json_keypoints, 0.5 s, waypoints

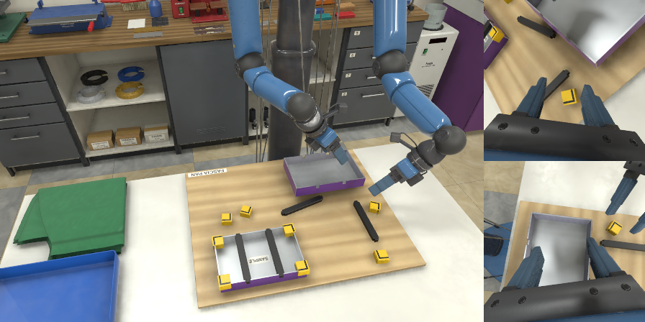R 429 54 136, -9 55 -83, 91 39 17, 70. L 537 162 91, -3 -60 -80, -65 62 -44, 56. Base. Camera 1212 -245 840, -74 2 -68, 4 100 -2
{"right": {"points": [439.7, -12.5, 235.2, 388.8, 36.6, 128.3, 470.0, 71.6, 143.4]}, "left": {"points": [541.2, 234.6, 186.3, 512.4, 185.6, 74.0, 561.6, 138.5, 107.6]}, "base": [0.0, 0.0, 0.000]}

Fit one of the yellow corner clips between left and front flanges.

{"right": {"points": [462.1, -43.4, 244.0, 434.2, -33.6, 121.7, 476.3, 26.5, 140.3]}, "left": {"points": [579.3, 245.1, 188.1, 521.2, 191.4, 90.2, 591.4, 162.4, 94.0]}}
